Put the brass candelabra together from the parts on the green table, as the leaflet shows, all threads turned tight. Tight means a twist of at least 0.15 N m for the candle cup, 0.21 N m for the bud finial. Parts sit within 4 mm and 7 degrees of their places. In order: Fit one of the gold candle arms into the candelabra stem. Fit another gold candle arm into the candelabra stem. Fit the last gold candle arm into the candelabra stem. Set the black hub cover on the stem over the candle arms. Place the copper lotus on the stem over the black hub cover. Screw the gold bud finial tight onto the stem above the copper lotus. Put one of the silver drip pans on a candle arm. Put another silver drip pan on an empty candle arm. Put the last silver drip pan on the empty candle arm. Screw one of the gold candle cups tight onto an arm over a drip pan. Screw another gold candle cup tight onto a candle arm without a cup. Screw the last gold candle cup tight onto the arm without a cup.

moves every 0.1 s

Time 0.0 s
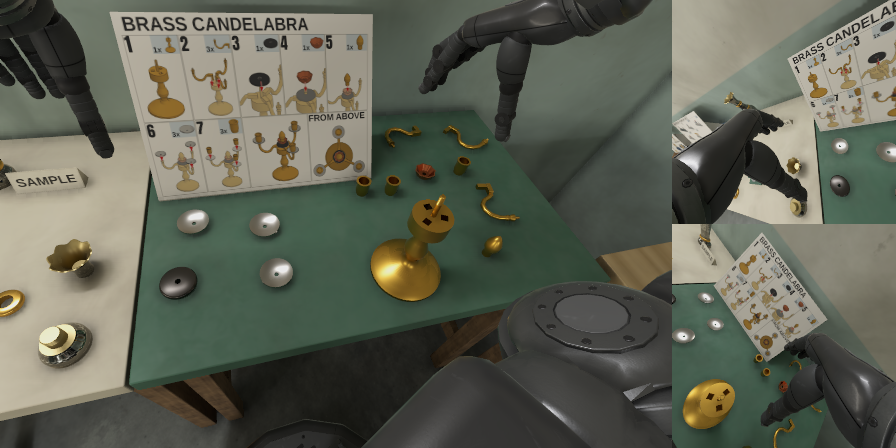C552 R546560340500600500437500578096t515488623i521606624m504606625r487607622l472604602e618517268 L443559319500600500563500423096t515512623i521394624m504394625r487393622l472396602e404527243 E461545

R499499499 L499499499
Rm500498500
Ri498500500m500481499r500489501l500498501
Ri496500500m500456485r500458494l502476507 L500499499
Ri495500500m502445462r502437467l506446496
Rm502459456r503450448l507439468
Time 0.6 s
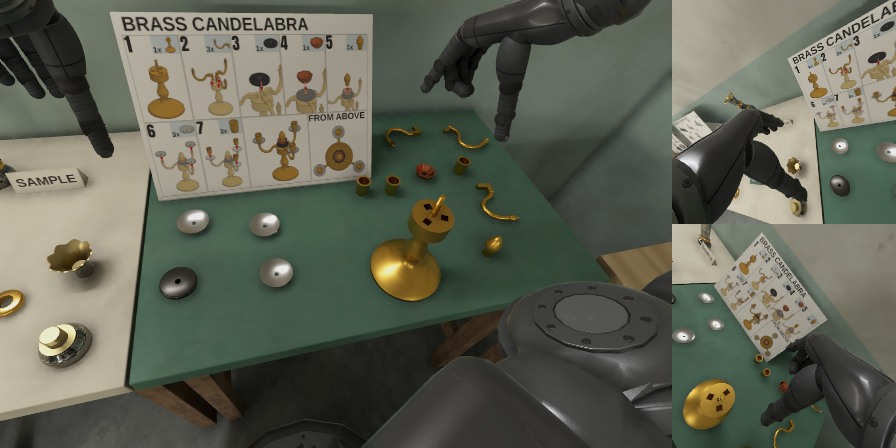C552 R545560340500600500437500578076t515488623i517605624m505552599r488550602l476562605e618517268 L443559319500600500563500423096t515512623i521394624m504394625r487393622l472396602e405527243 E461545

Ri498500500m502483469l505462455
Rl501489465
Rm500499494l500500486
Rm500500496r500500495l501500495
Rl501501496
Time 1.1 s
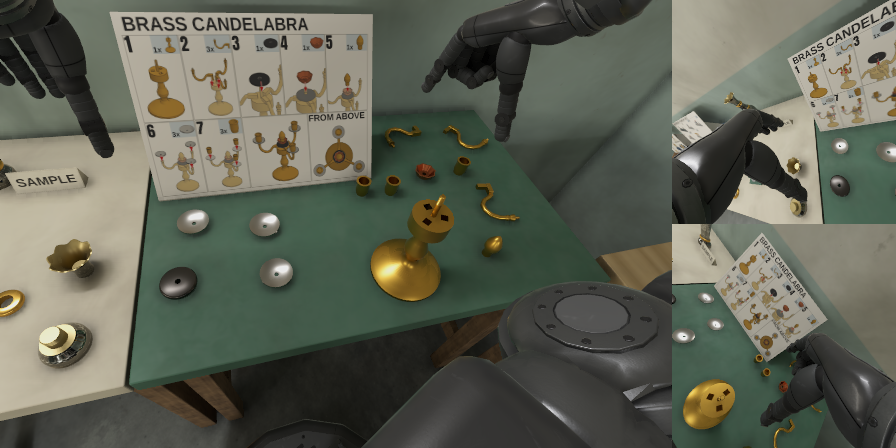C552 R545560340500600500437500578072t515488623i515605624m506544575r490540568l479538562e618517268 L443559319500600500563500423096t515512623i521394624m504394625r487393622l472396602e405527244 E461545

Rr500501497l500501497 Li501500500r500511501l500502501
Li502500500m501500500r500542494l502524507
Li502500500m502500500r502563467l506554496
Lr503550448l507561468
Lr502523457l505538455
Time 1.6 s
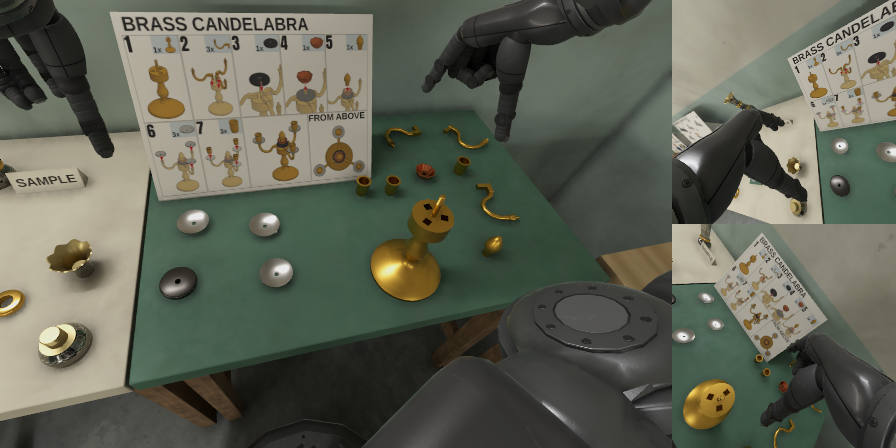C552 R545560340500600500437500578072t515488623i515605624m506544575r490540566l479539560e618517268 L443559319500600500563500423096t515512623i523394624m506394625r490460580l478459586e405527244 E461545

Ll501510466
Ll500499484
Lr500500498
Lr500499496l501500496 B501499497
B502495488
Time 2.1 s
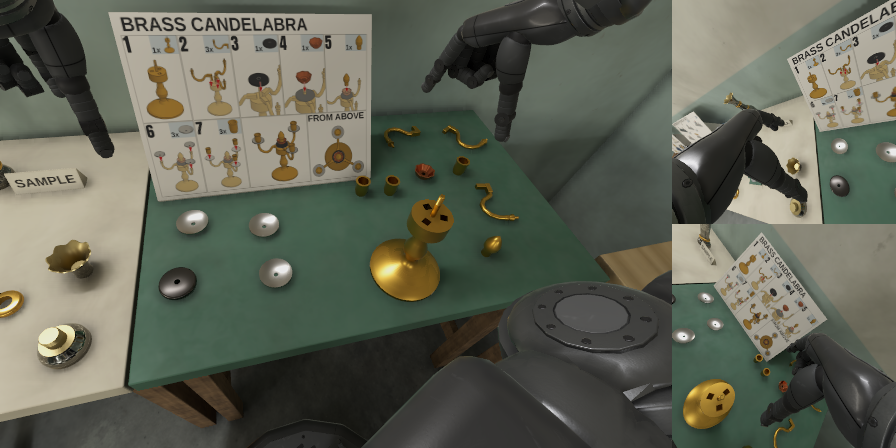C552 R545560340500600500437500578072t515488623i515605624m506544575r490540566l479539560e618517268 L443559319500600500563500423096t515512623i523394624m506394625r490461569l479461560e405527244 E461545

Lr500500498l500500499 B504490474
Lr500500499 B506485461
B507480450
B508476441
B510473432
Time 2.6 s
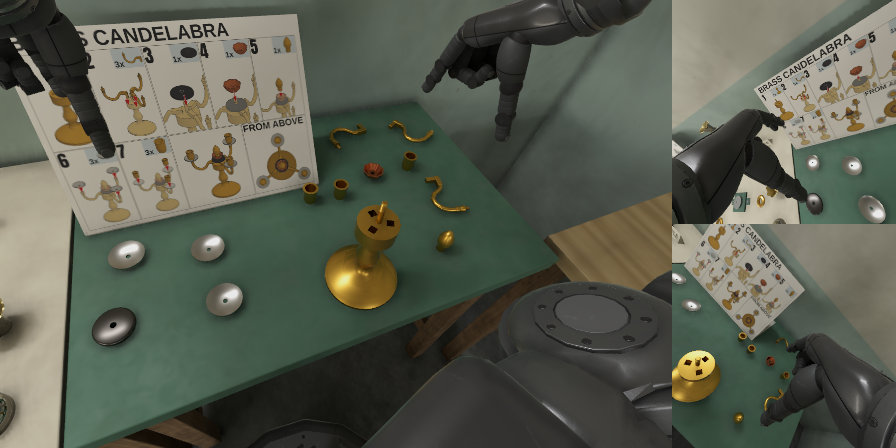C552 R546560340500600500437500578072t515488623i515606624m506544575r490540566l479539560e616517269 L443559319500600500563500422096t515512623i523394624m506394625r490460566l478461559e404527240 E461545

B511471426
B511470422
B510469420
B510469420
B510470424
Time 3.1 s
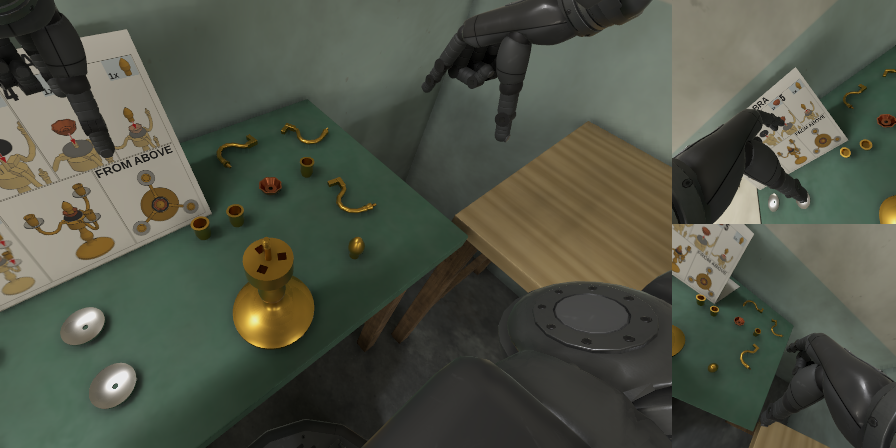C552 R546560340500600500437500578072t515488623i515606624m506544575r490540566l479539560e618517267 L443559319500600500563500423096t515512623i523394624m506394625r490460566l478461559e405527243 E461545

B510472428
R499498498 B510474435
B508478444
B507482455
B505488467
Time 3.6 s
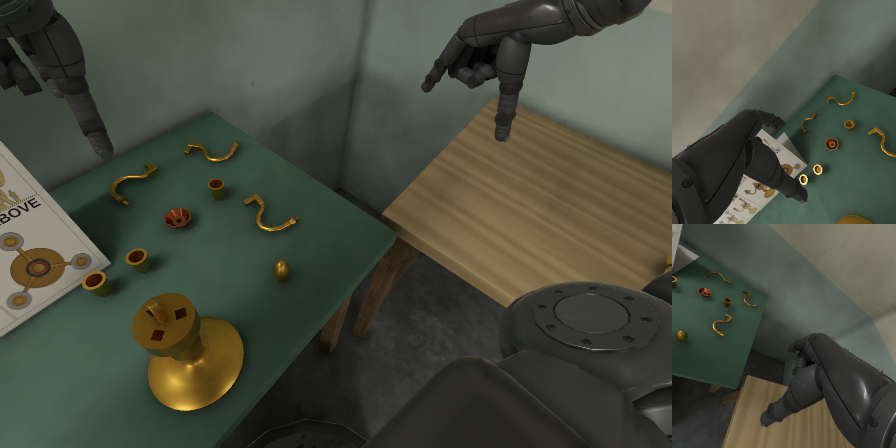C552 R545560339500600500437500578072t515488623i515606624m506544575r490540566l479539560e616517268 L443559319500600499563500422096t515512623i523394624m506394625r490460566l478461559e403527241 E461545

B503492479
hold
L499499498
hold
hold
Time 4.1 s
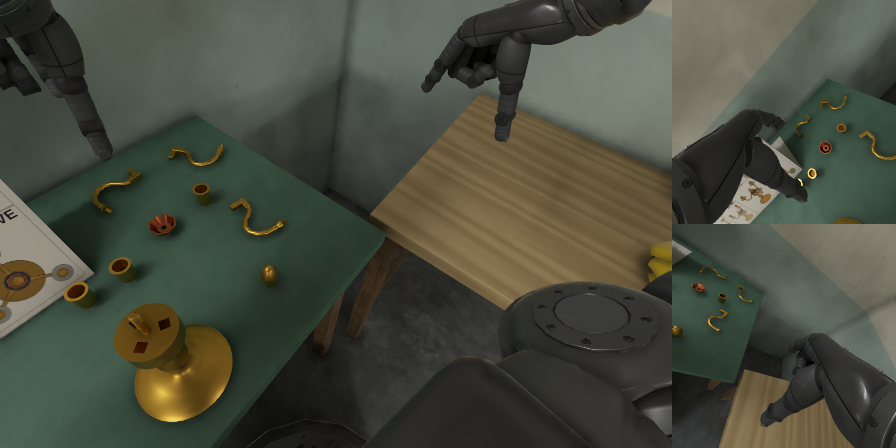C552 R545560340500600500437500578072t515488623i515606624m506544575r490540566l479539560e618517268 L443559319500600500563500423096t515512623i523394624m506394625r490460566l478461559e404527243 E461545

hold
hold
hold
hold
R498499499 Li501502501
R494499499500498500500t500506501i500495501 Lt500494501i500509501m500506500
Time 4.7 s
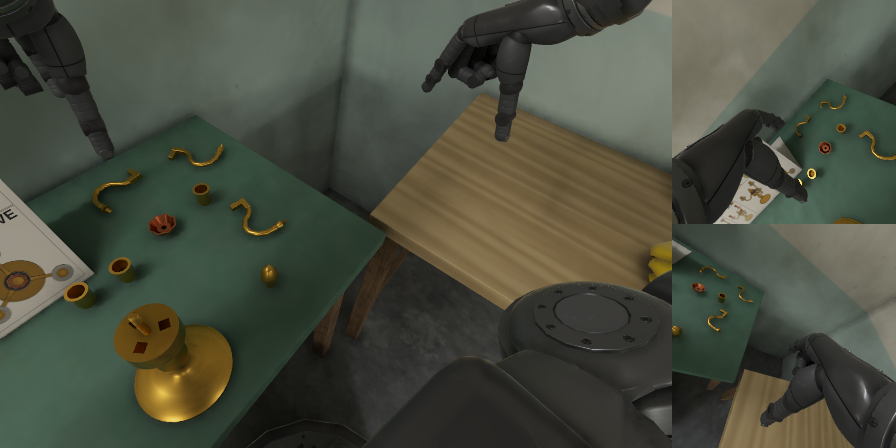C552 R545560340500600500437500578072t515488623i515606624m506544575r490540566l479539560e618517268 L443559319500600500563500423096t515512623i523395624m506394625r490460566l478461559e404527244 E461545

R488499499500495500500t500511501i500489501 Lt500489501i500514501m500512500
R476500499500490500500t500512501i500488501 Lt500489501i500512500m500512500
R466502499500486500500t500511499i500487495 Lt500488500i500510500m500512500
R456507499500482500500t500511494i500487487 Lt500488500i500511500m500512500
R452514499500479500500t500512485i500487483 Lt500488500i500511500m500512500
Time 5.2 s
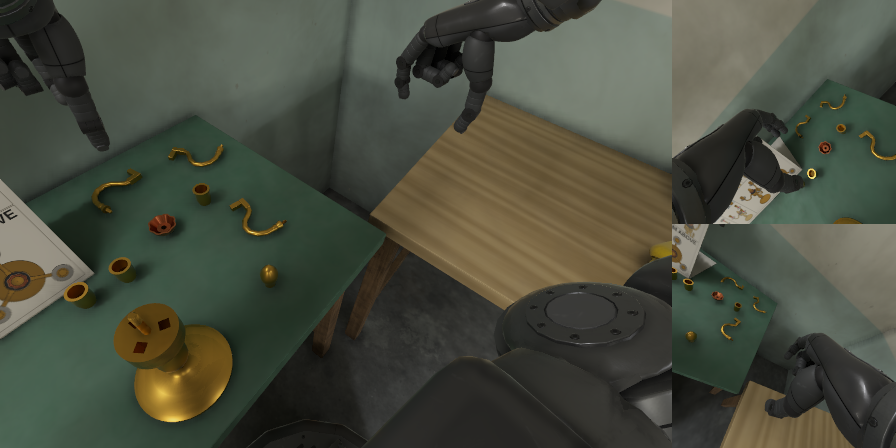C552 R533561340500600500424500565044t515505623i516585620m506544575r490540566l479539560e616518280 L443559319500600500563500423067t515495624i523414626m506412625r490460566l478461559e404527244 E461545

R452524499500477500500t501510484i501490488e486514553 Lt500487500i500511500m500512500
R454531499500476501500t501509488i501490495e484520553 Lt500489500i500512500m500512500
R459536498500477501500t501511495i501490499 Lt500490500i500512500m500512500
R464536498500479501500t501510499i501495500 Lt500491500i500506500m500510500
R467536498501480500500t501509500i501495500e479511536 Lt500492500i500504500m500505500
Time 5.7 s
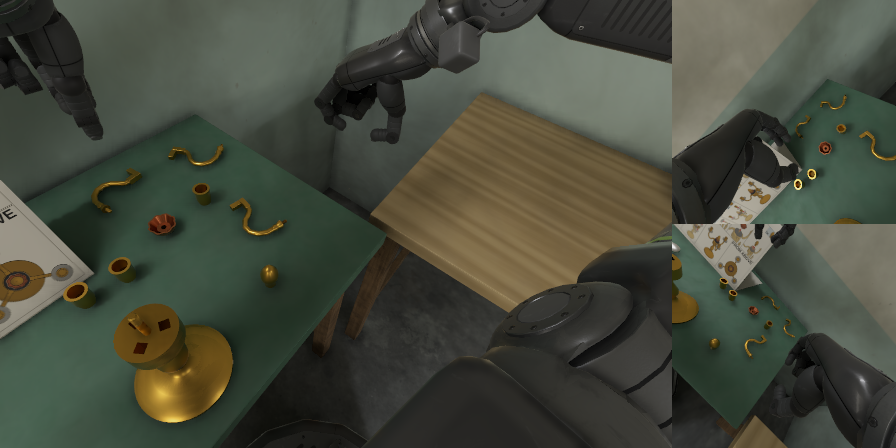C552 R514574339500600499406501535021t517521607i517569608m506544575r490540566l479539560e608527305 L443559319500600500563500423035t515480624i523431626m506429625r490460566l478461559e405527243 E461545

R468534498501481500500t499499499i500498499m500500499r500500499e472491528 Lt500497500m500503500
R467534498500481501500t500503498i501492497m500500497r500500497l500501498e465478525 Lm500501500
R465536499500480501500t500498500i500498500m501500500r500499500l501500500e459485530 Lt500495499i500504499m500504499r500500499
R464538499500479501500t501502500i500500501m500500501r500500501e456496534 Lt500498500i500501500m501501500r500499500
R463541499501477500500t500501500i500499501r500500501l500500501 Lt500496499i500502499m500502499r500500499
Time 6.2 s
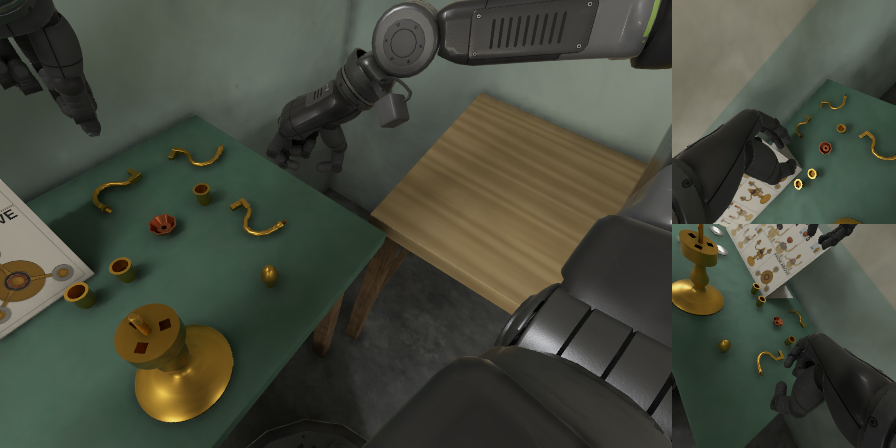C552 R496594339501600499400501499014t517525606i518565607m507544574r490540566l479539559e590522320 L443559319500600500563500423022t515472624i523435625m506435625r490460566l478461559e405527243 E461545

R461543499501476500500t500508497i501493497m500500498r500501498l500501498 Lt500501500i500499500m500499500r500499500
R460543499500476501500t500501500i500501500m500500501r499500500l500500501 Li500499500r501500500
R460542498500477501500t500500501m500500501r500500501l500500501 Lr500500501
R464538497500479501500
R469533497501481501500
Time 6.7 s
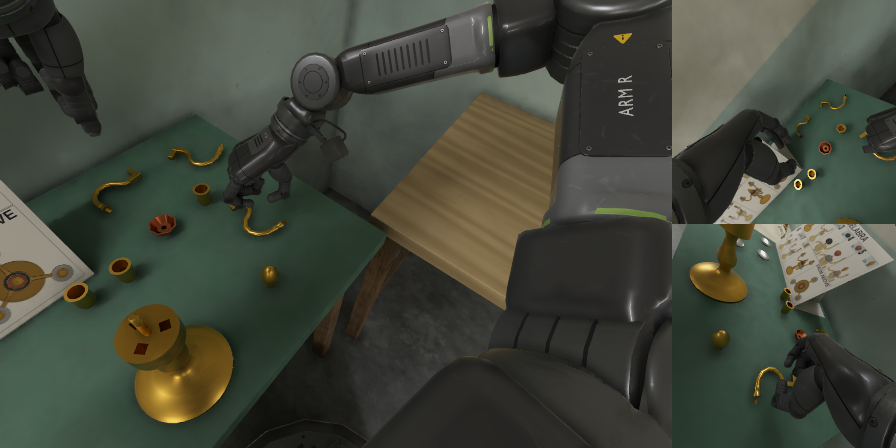C552 R478615338501600500408501462011t517528606i518565607m506543574r490540566l479539560e566532335 L443559319500600500563500423024t515473624i523434625m506434625r490460566l478461559e405527243 E461545

R478523498501487501500
R485515498500491501500
R492506498
hold
hold
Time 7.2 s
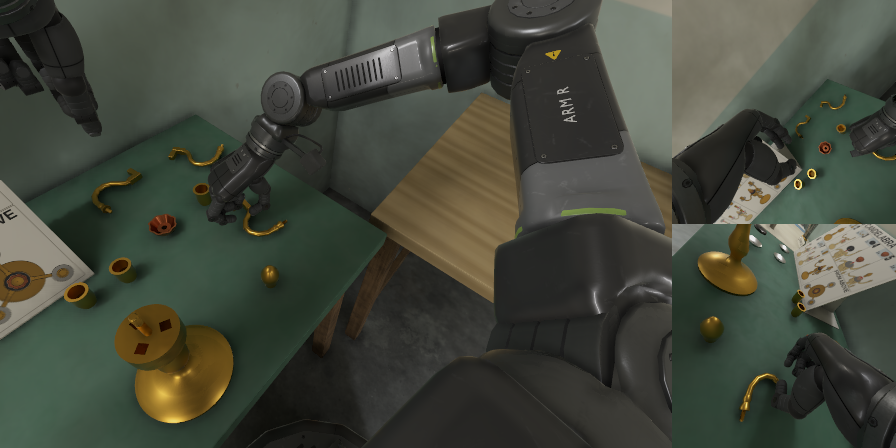C552 R471622338500600500414500449011t517528606i518566608m506543574r490540566l479539560e557539339 L443559319500600500563500423024t515473624i523434625m506434625r490460567l478461559e405527243 E461545

hold
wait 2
R500498499 L499498498
R500497498 L499498497
hold
hold
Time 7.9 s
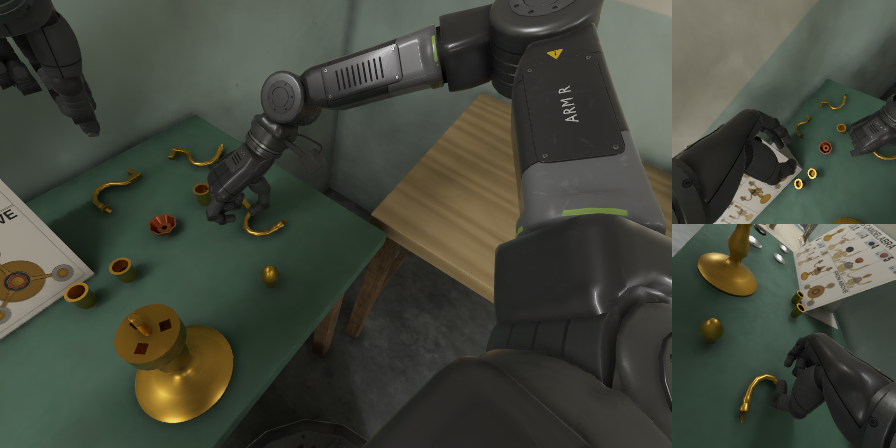C552 R471622338500600500414500449011t517528606i518566608m506543574r490540566l479539560e557538339 L443559319500600500563500422024t515473624i523434625m506434625r490460567l478461559e405527243 E461545

R500499499
hold
R500501499
R500503499
R500508499501499500500
R500512499
R500515499
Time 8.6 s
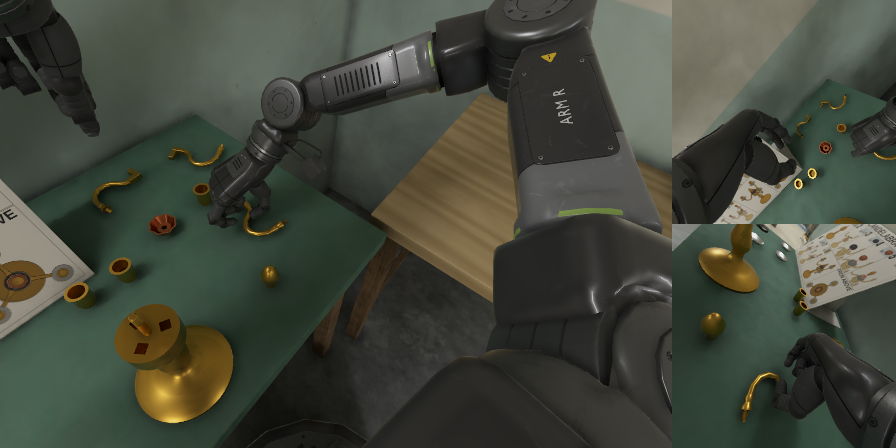C552 R471624338500600500414500449011t517528606i518566608m506543574r490540566l479539560e557540339 L443559319500600500563500423024t515473624i523434625m506434625r490460567l478461559e405527243 E461545

R500515499
R500513499t500505500i500495500
R500509499
R499505499i500495500
Ri500495500
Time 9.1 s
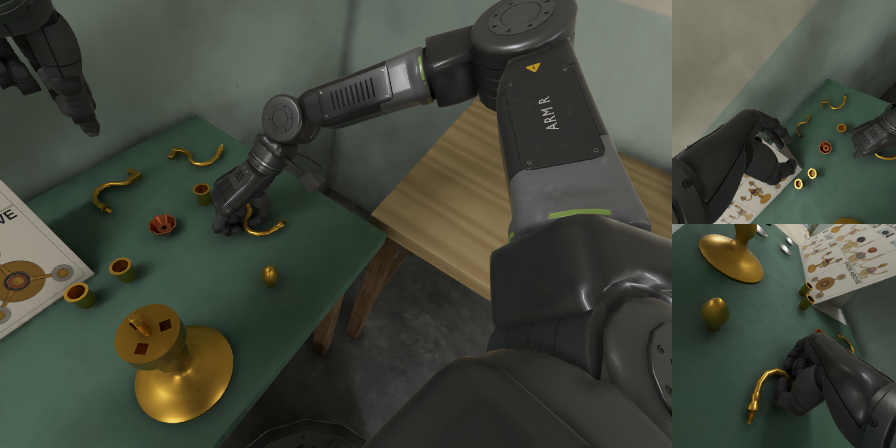C552 R471631338500600500414500448005t517532606i518561607m506543574r490540566l479539560e555543340 L443559319500600500563500423024t515473624i523434625m506434625r490460567l478461559e405527243 E461545

Rt500501500
R501501499t500496500i500496501
Ri500496501
Ri500496500
Ri500495500
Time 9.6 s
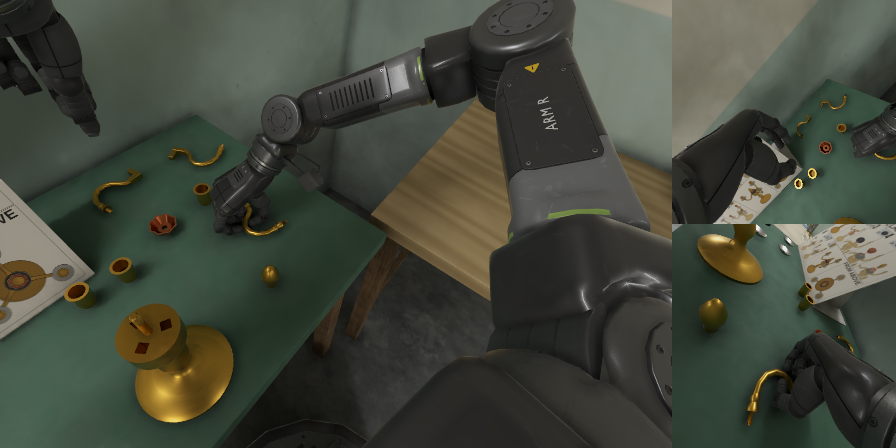C552 R471631338499600500414500448005t517529606i519556608m506543574r490540566l479539560e555544340 L443559319500600500563500423024t515473624i523434625m506434625r490460567l478461559e405527243 E461545

Ri501495500
Rt500502499i500499499
Rt501510496i501494496m500500498r500500498l500500498
Rt502516493i502489492m500500497r500500497
Rt502516492i503486491m500500497l501500497
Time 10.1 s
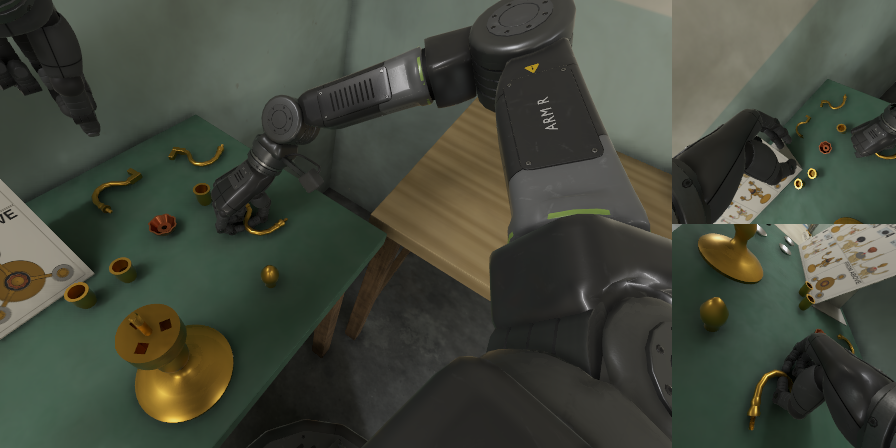C552 R471631338500600500414500448000t518533605i519553606m506544573r490540565l478539558e555544340 L443559319500600500563500422024t515473624i523434625m506434625r490460567l478461559e405527243 E461545

Rt502515493i503485491m500500497r500500497
Ri503484491m500500497r500500497l501501497
R501497499m500500497 L499499498500503500500
R501494499t502515492m500500497r500500497l500500498 L498499497500507500500
R499488498502498500500t502515491i504484488m500500497l500500498 L496499495500513499500
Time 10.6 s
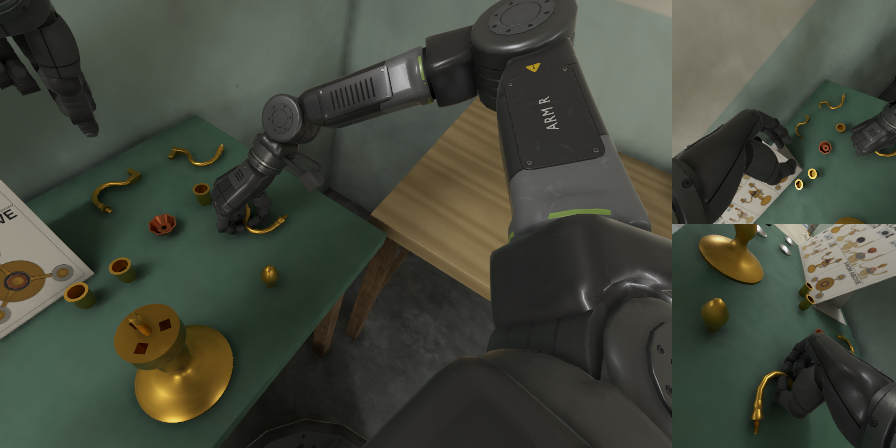C552 R471630338500600500414500448000t517534606i519553608m506544568r491540561l479540555e555543340 L443559319500600500561500421024t515473624i523434625m506434625r490460567l478461559e404527242 E461545

R496482495505495502500m500500497r500500497l500500498 L494499493500519498500
R491477491511489504500e496482497 L492499490499527498500
R487476489517484506500m500500497r499501498l500501498e493477496 L490498489499532498500
R483477486522479507500 L490499489499534498500
R482480485524476508500 L490500490500534498500
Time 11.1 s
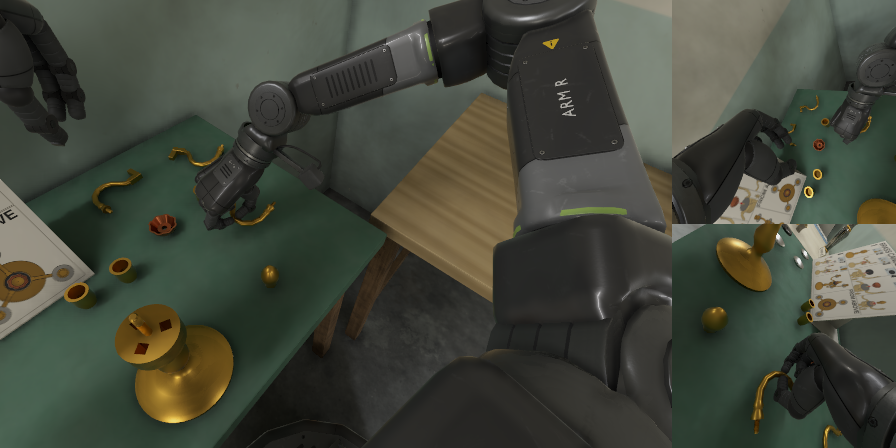C552 R466621336491598520426507433000t517534606i519553608m507544563r490541557l479541552e554534338 L439559315502600497520497402024t515473624i523434625m506434625r490460567l478461559e394534234 E461545

R480482484526474509500m500501499r500501499l500501499 L491501491500534498500
R480482485526474510500 L492502492499533498500
R480482484526474510500 L493505492499534498500
R481482485526474510500r500502499e486482493 L494508493499534498500
R482484485526474510500e490491496 L494510494499534498500
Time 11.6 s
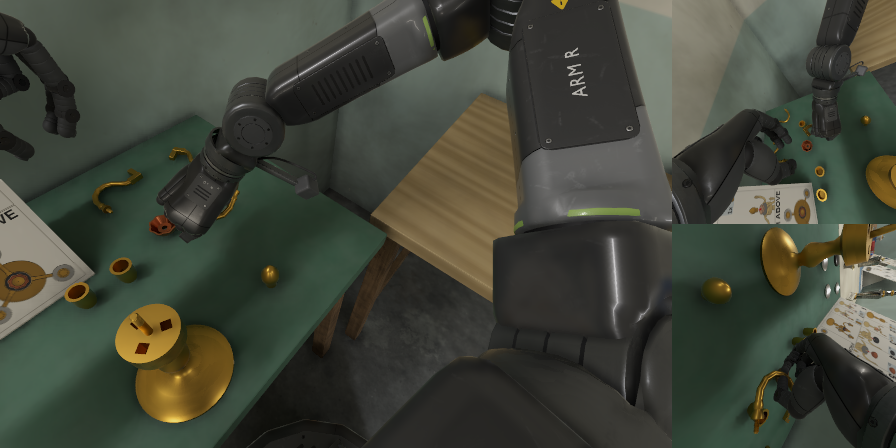C552 R456612330461578548457531415000t517534606i519553608m507545562r490542556l478542551e547523335 L436561311503600494464496407024t515473624i523434625m506434625r490460567l478461559e390545230 E461545

R481483486527474510500e495504501 L495510494499535498500
R481484487527474510500e495506502 L495510494499535498500
R481483489527474510500e496504502 L495510494499535498500
R481483489527473510500e495502501 L495511494499535498500
R480483489527473510500 L496511494499535498500
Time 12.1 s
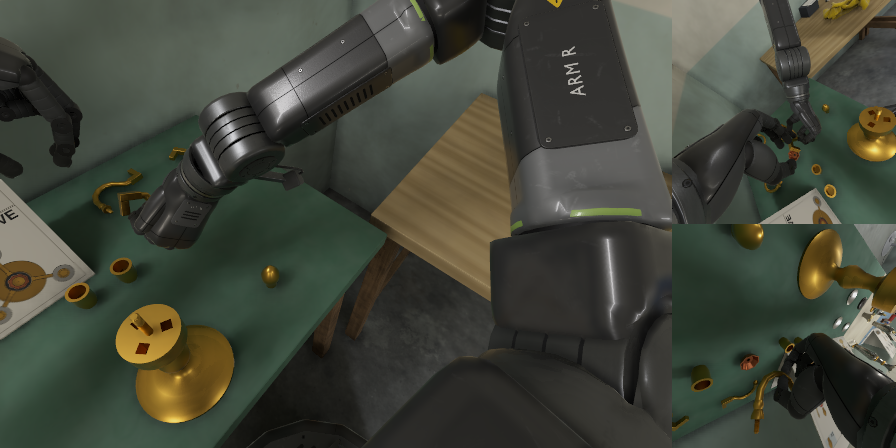C552 R445603324427545551486563424000t517534606i519553608m507545562r490543556l478542551e545524335 L433566309503599490419497442024t515473624i523434625m506434625r490460567l478461559e392552235 E461545

R480484489527473510500 L496511494499535498500
R480484489527474510500 L495510494499535498500
R480484490526474509500 L496509494499532498500e515497518
R480483491526474509500 L497507495500527499500e512490513
R481484492524476509500 L497505496500519499500e508488508
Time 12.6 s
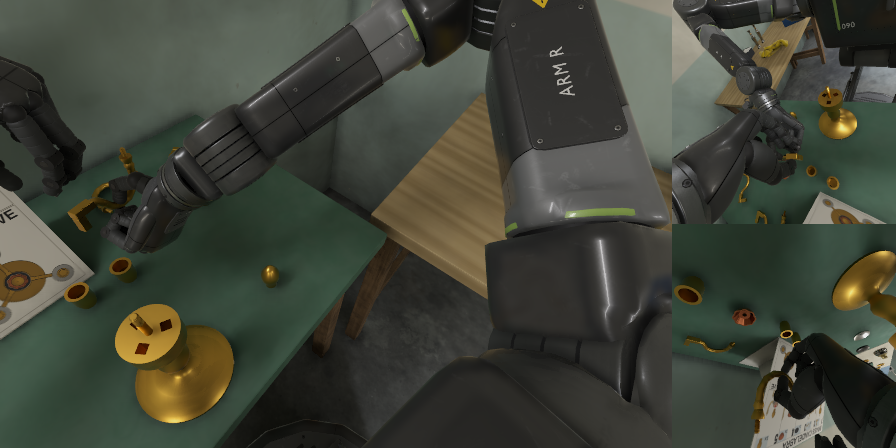C552 R434595318404513526501590456000t517534606i519553608m507545562r490543556l478542551e541524335 L431571306500599488400500492024t515473624i523434625m506434625r490460567l478461559e399552243 E461545

R483486492521479508500 L498503496500513499500e505490505
R487490494516485506500 Le503496504
R492492497511490504500
R496495497505495502500 L500499499
hold
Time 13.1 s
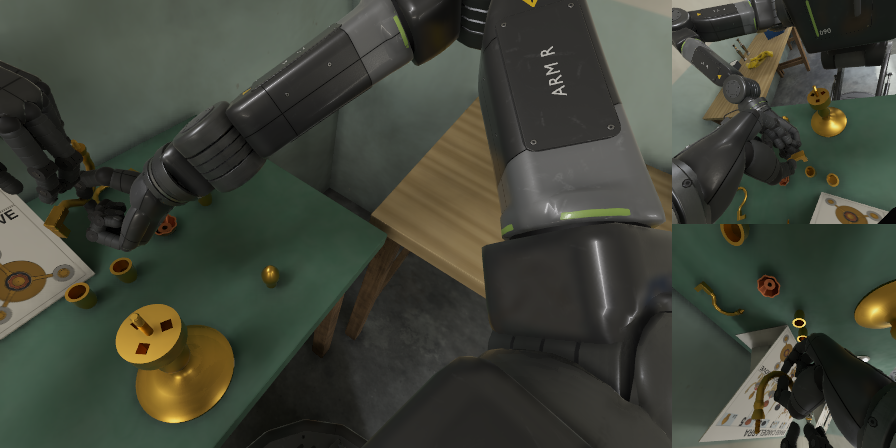C552 R428590315400500504499598479000t517535606i519553608m507545562r490543556l478542551e539524335 L430572306500599488400501504024t515473624i523434625m506434625r490460567l478461559e400550245 E461545

R500499499
hold
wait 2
L501503498503500502500
L502507496506501504500
L502513494510501506500
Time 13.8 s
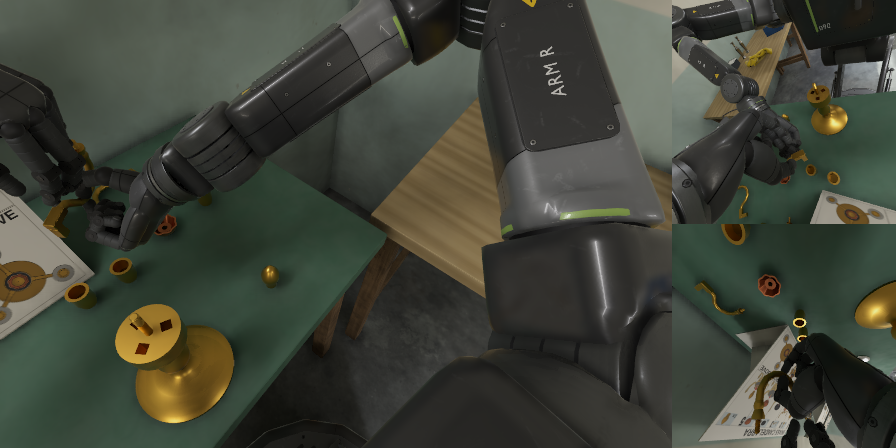C552 R428590316400500504499598479000t517535606i519553608m507545562r490543556l478542551e539524335 L430574305497600491400498504024t515473624i523434625m506434625r490460567l478461559e398551243 E461545

L502516493511500507500
L501517495509499506500
L500516497506500504500t500498500i500502500m500502500
L500513499t500496500i500504500m500504500
L500509499i500504500
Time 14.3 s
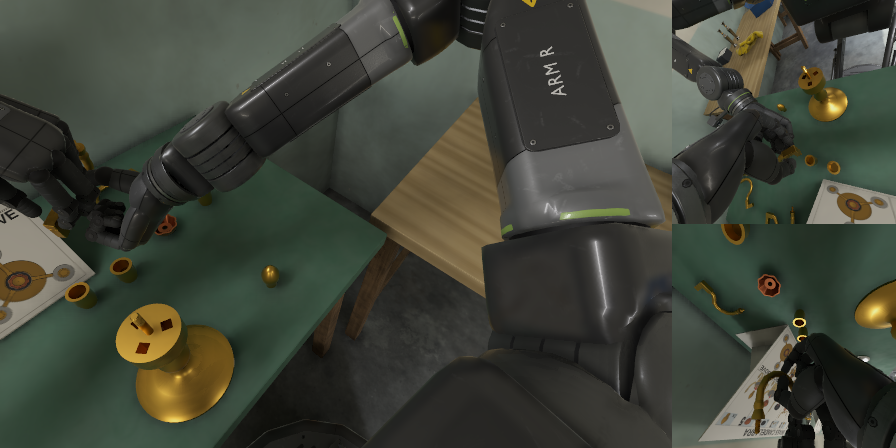C552 R428590316400500504499598479000t517535606i519553608m507545562r490543556l478542551e539524335 L430582305489599504401489504021t515471624i523436625m506436625r490460567l478461559e394556238 E461545

L500504499t500496500i500504500m500504500
Li500504500m500504500
Lt500497500i500505500m500504500
Lt500497500i500505500m500504500
Lt500497500i500505500m500505500
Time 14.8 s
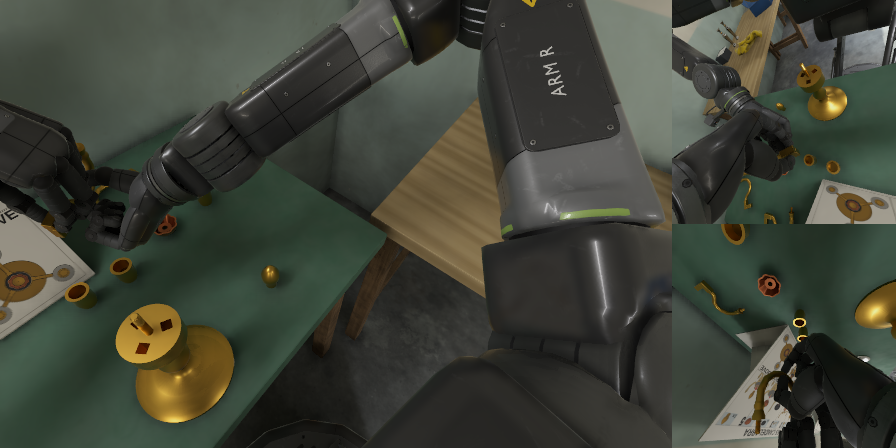C552 R428590316400500504499598479000t517535606i519553608m507545562r490543556l478542551e539524335 L430583305489599504401489504010t515467624i524442626m506441625r490460567l478461559e393557237 E461545

Li500502499m500501499r500500499
Lt501488496i499506497m500505497r500500497l501500498
Lt502479492i498509496m500508495
Lt502477491i498511496m499510495r500500497l501499497
Li497512495m499511495r500500497
